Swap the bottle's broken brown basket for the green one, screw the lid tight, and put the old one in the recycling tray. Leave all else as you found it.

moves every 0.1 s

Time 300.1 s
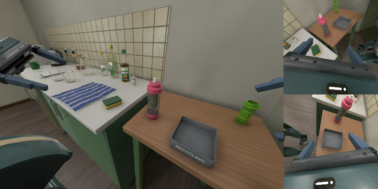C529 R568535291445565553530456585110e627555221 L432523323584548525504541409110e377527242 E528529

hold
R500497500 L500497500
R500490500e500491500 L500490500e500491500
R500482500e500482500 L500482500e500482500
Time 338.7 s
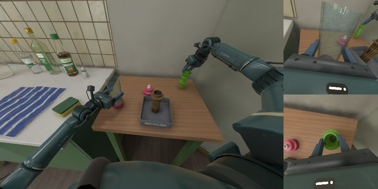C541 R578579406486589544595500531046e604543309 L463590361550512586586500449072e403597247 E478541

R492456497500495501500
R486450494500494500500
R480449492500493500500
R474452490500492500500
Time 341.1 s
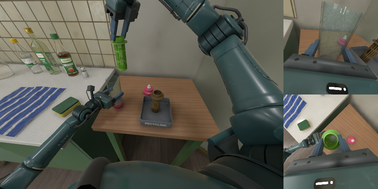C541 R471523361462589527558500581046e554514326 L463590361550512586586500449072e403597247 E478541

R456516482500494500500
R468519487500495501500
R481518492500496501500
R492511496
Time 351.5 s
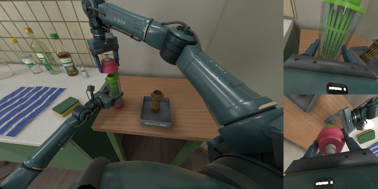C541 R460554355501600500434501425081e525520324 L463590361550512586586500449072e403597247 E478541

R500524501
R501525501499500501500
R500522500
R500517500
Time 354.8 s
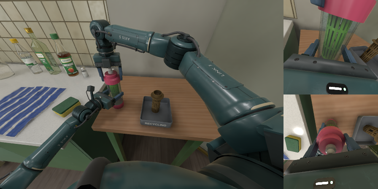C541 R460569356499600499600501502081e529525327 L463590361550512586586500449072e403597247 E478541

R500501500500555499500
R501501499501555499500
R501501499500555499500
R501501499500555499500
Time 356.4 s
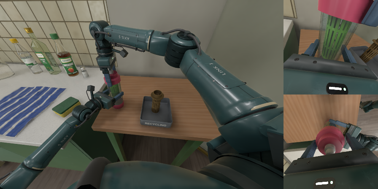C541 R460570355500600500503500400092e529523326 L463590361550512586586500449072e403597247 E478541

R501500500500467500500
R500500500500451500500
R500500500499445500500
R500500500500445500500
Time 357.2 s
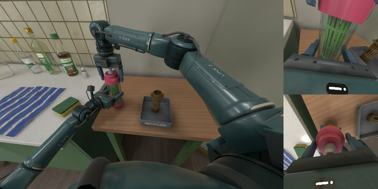C541 R460569355500600499600500495092e529525327 L463590361550512586586500449072e403597247 E478541

R500500500500444500500
R500500500500444500500
R500500500500445500500
R500500500500445500500
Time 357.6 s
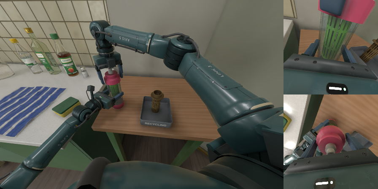C541 R460569355500600499579501561092e529526327 L463590361550512586586500449072e403597247 E478541

R500500500500445500500
R500500500500445500500
R500500500500445500500
R500500500500445500500
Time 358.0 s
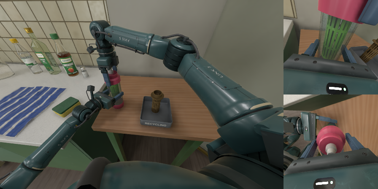C541 R460570355500600499502501600092e529527327 L463590361550512586586500449072e403597247 E478541

R500500500500445500500
R500500500500444500500
R500500500500444500500
R500500500500445500500
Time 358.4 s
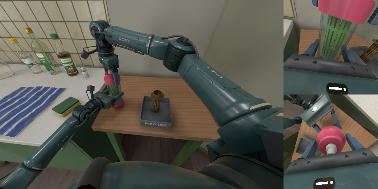C541 R460570355500600500429500570092e529528327 L463590361550512586586500449072e403597247 E478541

R500500500500445500500
R500500500500445500500
R500500500500445500500
R500500500500445500500
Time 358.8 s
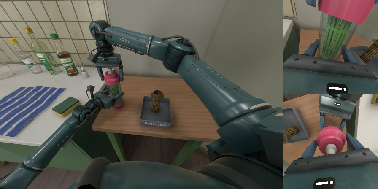C541 R460569355500600500400500508092e529528327 L463590361550512586586500449072e403597247 E478541

R500500500500445500500
R500500500500445500500
R500499500500445499500
R500499500500457499500
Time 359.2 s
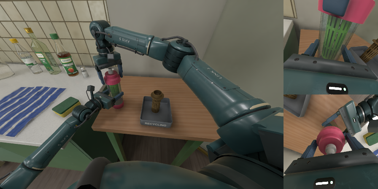C541 R460569355500600500425500434092e529528327 L463590361550512586586500449072e403597247 E478541

R500500499500478500500
hold
R500500500500499500500
R500499500500500500485
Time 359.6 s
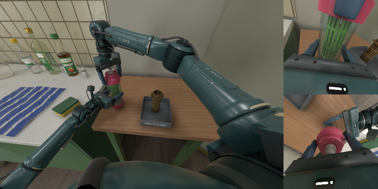C541 R460569355500600500439500420092e529529327 L463590361550512586586500449072e403597247 E478541

hold
R500500500
hold
hold
R500500500500500500494
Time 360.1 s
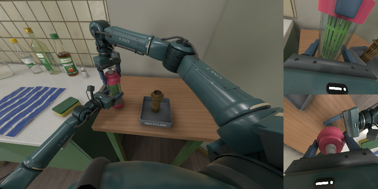C541 R460569355500600500439500421082e529528327 L463590361550512586586500449072e403597247 E478541

R500500500500512500500
R500500500500534500500
R500500500500551500500
R500500500500556500500
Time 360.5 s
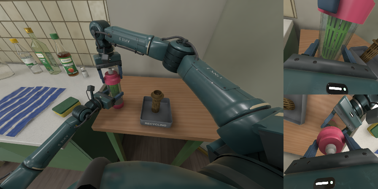C541 R460569355500600499408500461082e529528327 L463590361550512586586500449072e403597247 E478541

R500501500500556500500
R500501500500557500500
R500501500500557500500
R500500500500557500500
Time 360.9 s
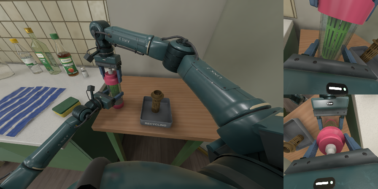C541 R460570355500600499405500532082e529528327 L463590361550512586586500449072e403597247 E478541

R501500500500556500500
R501500500500557500500
R501501500500557500500
R500501500500557499500
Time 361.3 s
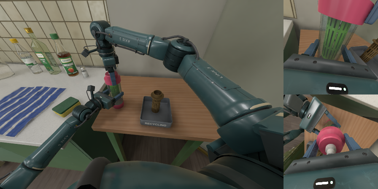C541 R460570355499600499468500595082e529528327 L463590361550512586586500449072e403597247 E478541

R500501500500556499500
R501501500500556499500
R501500500500557500500e500495500
R501500499500557500500
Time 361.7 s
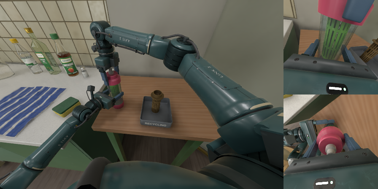C541 R460570356499600499548501588082e529527327 L463590361550512586586500449072e403597247 E478541

R501500499500557499500
R500500499500557499500
R500500499500557499500
R500500499500556500500
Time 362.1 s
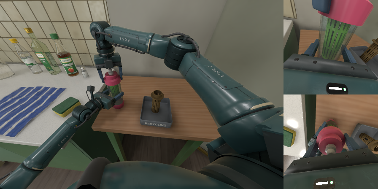C541 R460570356500600500597500524082e529526327 L463590360550511586586500449072e403597247 E478541

R501500499500550500500
R500500499499541500500
R500500499499533500500
R500500499500530499500
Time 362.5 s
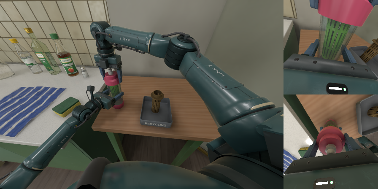C541 R460570356499600500595501468082e530525327 L463590360550512586586500449072e403597247 E478541

R500500498500530500500
R500500499500530500500
R500500499499530500500
R500500499499530500500
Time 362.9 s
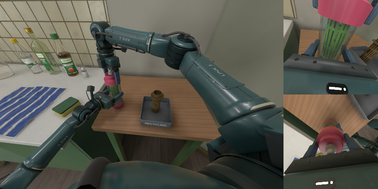C541 R460570356500600500572500430082e530525327 L463590361550512586586500449072e403597247 E478541

R500500499500530500500
R500500499500530500500
R500500499499530500500
R500500499499530500500
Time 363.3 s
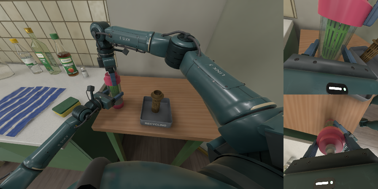C541 R461570355500600500536500407082e530525327 L463590360551512585586500449072e403597247 E478541

R499499499500523500500
R500500500500499500500 L500500500500500500500
hold
hold
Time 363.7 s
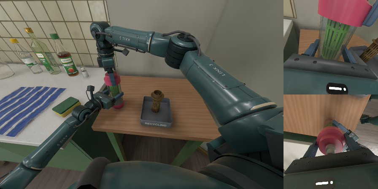C541 R461570355500600500532500405082e530524326 L463590360551512585586500449072e403596247 E478541

hold
hold
R500500500500508500500
R500500500500517500500
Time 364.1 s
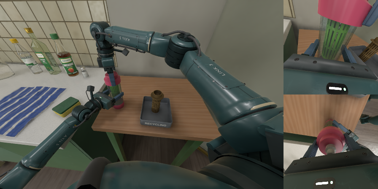C541 R461570355500600500530500405082e530524327 L463590360552512584585499447072e402595247 E478541

R499500501500517500500
hold
hold
hold
